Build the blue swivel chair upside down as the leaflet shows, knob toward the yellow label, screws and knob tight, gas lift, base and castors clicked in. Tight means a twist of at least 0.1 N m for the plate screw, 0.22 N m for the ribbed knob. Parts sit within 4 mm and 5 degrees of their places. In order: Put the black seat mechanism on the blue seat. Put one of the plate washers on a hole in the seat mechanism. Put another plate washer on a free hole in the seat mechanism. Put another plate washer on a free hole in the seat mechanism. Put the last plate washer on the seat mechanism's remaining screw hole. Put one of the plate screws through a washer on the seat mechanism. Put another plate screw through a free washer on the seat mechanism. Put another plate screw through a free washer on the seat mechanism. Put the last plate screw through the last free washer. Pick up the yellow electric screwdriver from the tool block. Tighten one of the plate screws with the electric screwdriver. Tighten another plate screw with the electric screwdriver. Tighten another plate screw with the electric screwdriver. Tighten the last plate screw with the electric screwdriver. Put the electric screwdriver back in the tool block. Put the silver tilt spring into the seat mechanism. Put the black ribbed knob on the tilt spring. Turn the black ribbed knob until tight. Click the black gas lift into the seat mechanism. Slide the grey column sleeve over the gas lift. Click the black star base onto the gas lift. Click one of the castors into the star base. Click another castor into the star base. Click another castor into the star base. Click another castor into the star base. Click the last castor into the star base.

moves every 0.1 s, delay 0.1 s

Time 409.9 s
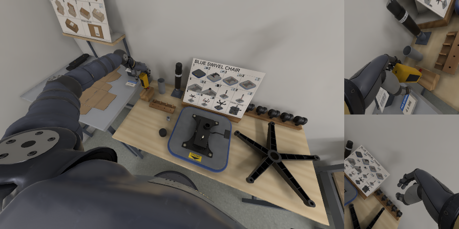C557 R632549304501594534501466594017t515531624i523562625m506563625r490540566l479539560e636550195 L448633413485598514420496440068t515495624i521412625m504412625r487411622l473411609e407572321 E521557

L499475500
L500484500
L500493500
L500497500
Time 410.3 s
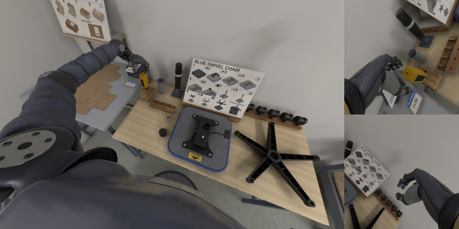C557 R632549304501594534501466594017t515531624i523562625m506563625r490540566l479539560e636550195 L448622413485598514420496440068t515495624i521412625m504412625r487411622l473411609e405568321 E521557

hold
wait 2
Lt500502500i500497500m500499500r500501500
Lt500507501i501491501m501495501r500516496l500506501
Lt500513500i502486500m501488501r501540479l504532498
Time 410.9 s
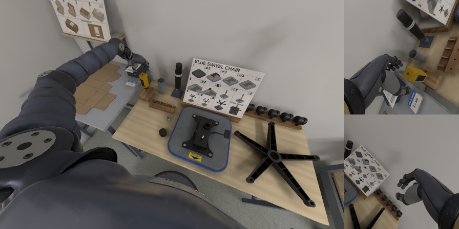C557 R632549304501594534501466594017t515531624i523562625m506563625r490540566l479539560e636550195 L448621413485598514420496440068t515495624i521411625m504411625r487411622l473411609e405568321 E521557

Lt500514499i502487499m502485500r503545456l507549476
Lt500510498m502488499r503528453l505539454
Li501497499r502508469l502514455
Ll500500477
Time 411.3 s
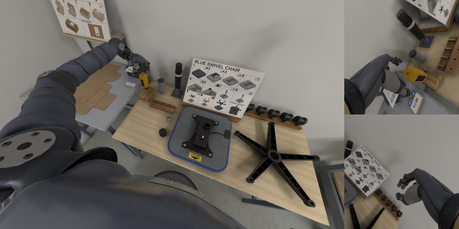C557 R632549304501594534501466594017t515531624i523562625m506563625r490540566l479539560e636550195 L448621413485598514420496440096t515511624i523396625m506396626r490460579l479462585e405568321 E521557

Lm500499500r500499496l500498492
Lr500500498l500499497
L501500499t500491501i500504501m500505500
L504500496t500483501i500512501m500512500
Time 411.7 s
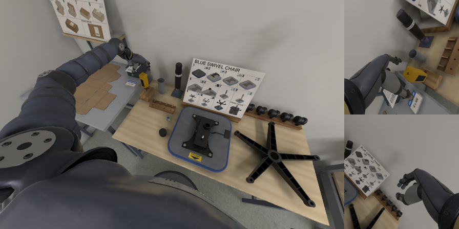C557 R632549304501594534501466594017t515531624i523562625m506563625r490540566l479539560e636550195 L448621413485598514420496440096t515512623i524394624m507393625r490459567l479461560e405568321 E521557

L509500492499500499500t500485501i500513501m500512500
L515504486t500487500i500511500m500512500
L521509479498501498500t500486500i500511500m500512500e493499495
L525516473497502498500t500486500i500511500m500512500
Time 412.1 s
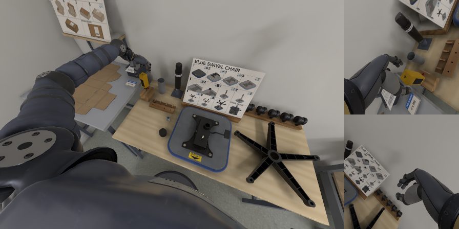C557 R632549304501594534501466594017t515531624i523562625m506563625r490540566l479539560e636550195 L452622410486598514420497440072t515495624i524408626m507407625r490460566l479461560e403568320 E521557

L528522469497501497500t500494500i500511500m500512500
L528528466497501497500t500497500i500509500m500506500
L526530464498501497500t500498500i500505500m500505500
L526530463498501497500t500497500
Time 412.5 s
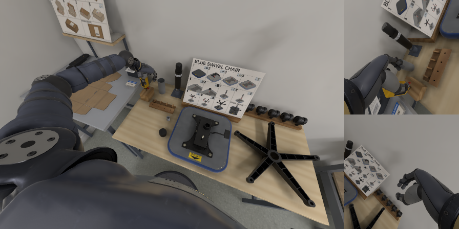C557 R632549304501594534501466594017t515531624i523562625m506563625r490540566l479539560e636550195 L464631397490599510419497442046t515483624i524422626m507421625r490460566l479461560e401570317 E521557

L527529463497501497500t501483497i499508498m500509498r500500498l500500498
L527528462497501497500t500497499i500503499m500502499r499500500l501500500
L527527461497501497500t500504500i500499500m500500501l500500501
L527527461497501497500m500497501r500500501l500500501
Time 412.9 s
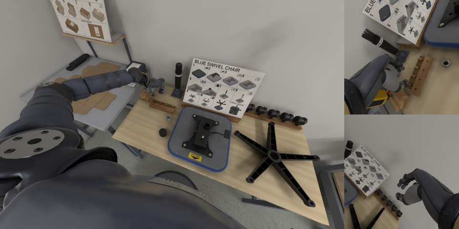C557 R632549304501594534501466594017t515531624i523562625m506563625r490540566l479539560e636550195 L476644380494600506418499443029t516473623i523429624m507428624r490460565l479461559e400575315 E521557

L526528463497501497500
L524529465497501498500
L523529468498501498500e509517498
L518527475498501498500
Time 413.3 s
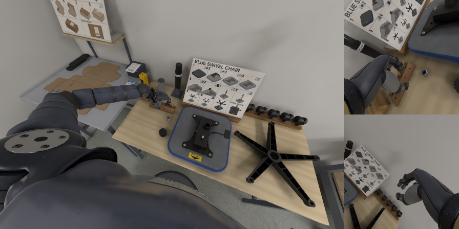C557 R632549304501594534501466594017t515531624i523562625m506563625r490540566l479539560e636550195 L488656364498600502417499444041t515481624i523425625m507425625r490460566l479461560e402583313 E521557

L514523482
L508517489499500499500
L503511495
L501505499
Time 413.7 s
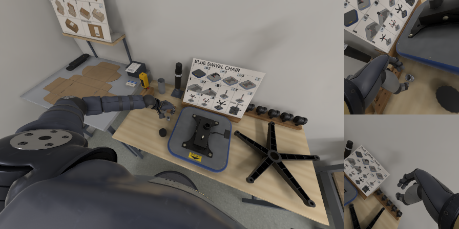C557 R632549304501594534501466594017t515531624i523562625m506563625r490540566l479539560e636550195 L494666355500600500417500445041t515481624i523425625m507425625r490460566l479461560e405589312 E521557

hold
L500500500
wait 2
L499502500
L499505501
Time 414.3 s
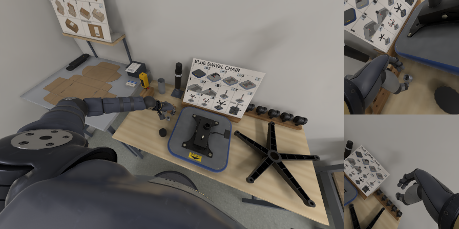C557 R632549304501594534501466594017t515531624i523562625m506563625r490540566l479539560e636550195 L494668355500600500417500445041t515481624i523425625m507425625r490460566l479461560e406590312 E521557

L500510501
L500513502
L500514501
L500513500
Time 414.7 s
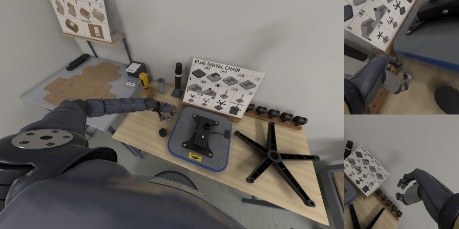C557 R632549304501594534501466594017t515531624i523562625m506563625r490540566l479539560e636550195 L494671356500600500417500445041t515481624i523425625m507425625r490460566l479461560e407591312 E521557

L500510500
L500506501
hold
hold
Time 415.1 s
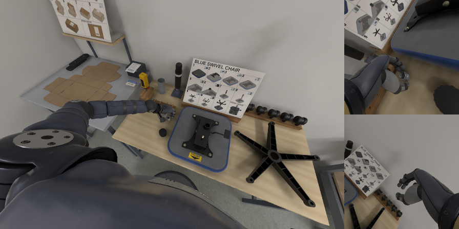C557 R632549304501594534501466594017t515531624i523562625m506563625r490540566l479539560e636550195 L494676356500600500417500445041t515481624i523425625m507425625r490460566l479461560e409593311 E521557

hold
Lt500495500i500504500m500505500
hold
Li500505500m500505500
Lt500497500i500504500m500505500
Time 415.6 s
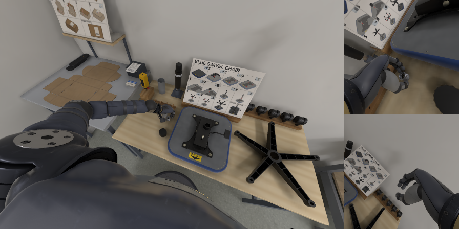C557 R632549304501594534501466594017t515531624i523562625m506563625r490540566l479539560e636550195 L494676356500600500417500445033t516477624i523429625m507429625r490460566l479461560e409593311 E521557

Lt499497500i500504500m500505500
Li500504500m500505500
Lt500497500i500504500m500505500
Lt500497500i500504500m500505500
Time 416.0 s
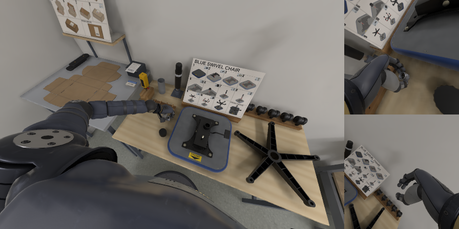C557 R632549304501594534501466594017t515531624i523562625m506563625r490540566l479539560e636550195 L494676356500600500417500445025t515474624i523434625m507435625r490460566l479461560e409593311 E521557

Lt500501500i500505500m499500500
Li500505500m500499500
Li500505500
Lt501494499i500500499m500503499
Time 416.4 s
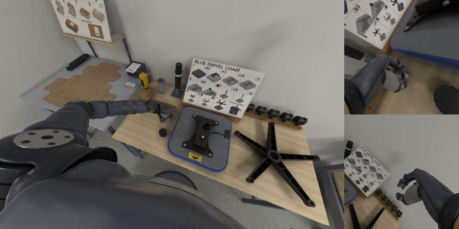C557 R632549304501594534501466594017t515531624i523562625m506563625r490540566l479539560e636550195 L494676356500600500417500445023t515476624i524439626m506436626r490460566l479461560e409593311 E521557

Lt501490498i500500499m500505498r500500497l500500497
Lt501492499m500504499l501500497
Li499502499r500500497
Lt500493499i499503499m500504499r500500497l501499498
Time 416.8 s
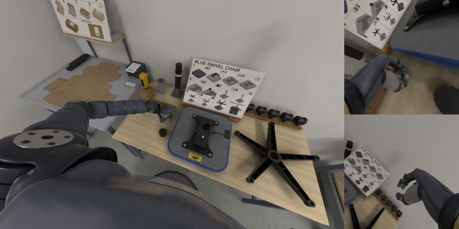C557 R632549304501594534501466594017t515531624i523562625m506563625r490540566l479539560e636550195 L494676356500600500417500445021t515473624i524438625m506437625r490460563l479461557e409593311 E521557

Lm500505498l500500498
Lr500500497l500500498
Lr500500497l500500498
L500498500
L499495500r500499498l500499498
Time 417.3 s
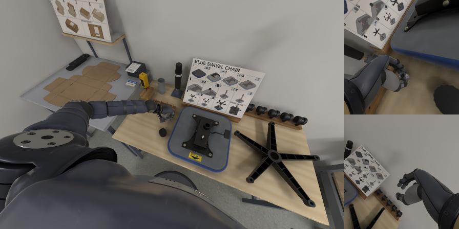C557 R632549304501594534501466594017t515531624i523562625m506563625r490540566l479539560e636550195 L494676356500600500417500445020t515473624i523438625m507437625r490460560l479460554e409593311 E521557

L500490500
L501485499
L503478497500501500500r499499499l500499499
L506472493500502500500
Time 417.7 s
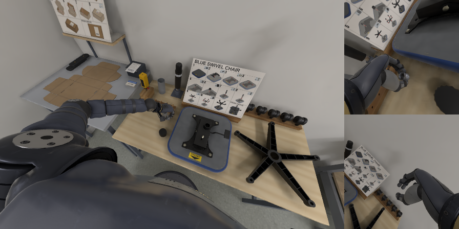C557 R632549304501594534501466594017t515531624i523562625m506563625r490540566l479539560e636550195 L494672356500600500417500445020t515473624i523438625m507437625r490459558l478459552e407592311 E521557

L512468487500502500500
L518466481500503500500r500499499
L524464477500504500500t500492498
L528464473500505500500r500499499e509495509
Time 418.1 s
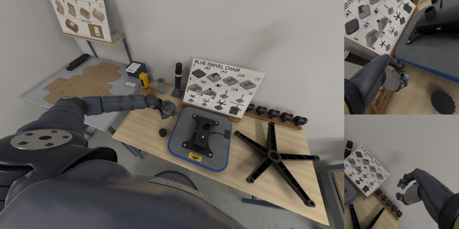C557 R632549304501594534501466594017t515531624i523562625m506563625r490540566l479539560e636550195 L499659351500600500415500448020t515473624i523438625m507437625r490458557l478459552e406589312 E521557

L531466471500505500500t500491498l500500499e514498511
L532468470500505500500t500490498i500504499m499506498e518501512
L533470468499506500500t500489497
L533472467499506500500
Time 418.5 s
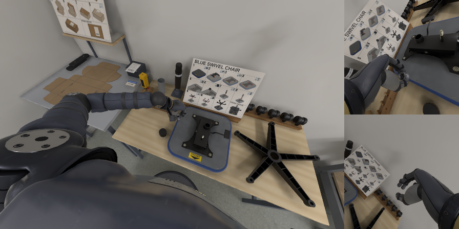C557 R632549304501594534501466594017t515531624i523562625m506563625r490540566l479539560e636550195 L512644338500600501411501454020t515473624i523438625m507437625r490457556l478458551e411588317 E521557

L533474466500505500500t499492498i499503499
L533475465500505500500t499494498m500505498
L533480465500505500500
L533486466500505500500i500502500
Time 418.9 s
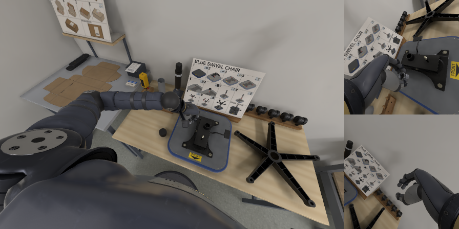C557 R632549304501594534501466594017t515531624i523562625m506563625r490540566l479539560e636550195 L527632324500600500408500461020t515473624i523439625m506437625r490457556l478459551e424590322 E521557

L530493470499504500500
L525500476499504500500
L518505484500503500500e521504500
L510506491
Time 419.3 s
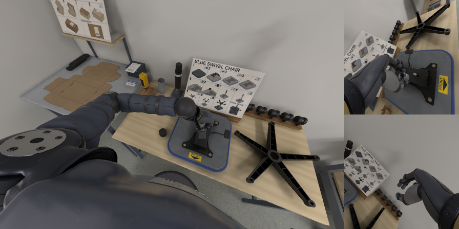C557 R632549304501594534501466594017t515531624i523562625m506563625r490540566l479539560e636550195 L539629311500600500405500467020t515473624i524439625m506437625r490457556l478459551e439594324 E521557

L504504496
hold
hold
L500500500
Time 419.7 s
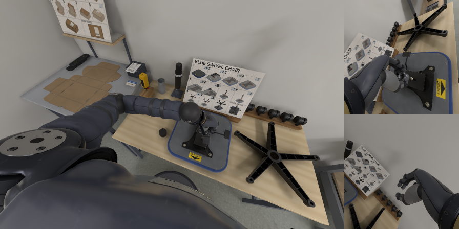C557 R632549304501594534501466594017t515531624i523562625m506563625r490540566l479539560e636550195 L543631309500600500405500469020t515473624i524439625m506437625r490457556l478459551e442595323 E521557

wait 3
L500502500
L500505499
L501508499
L501510499
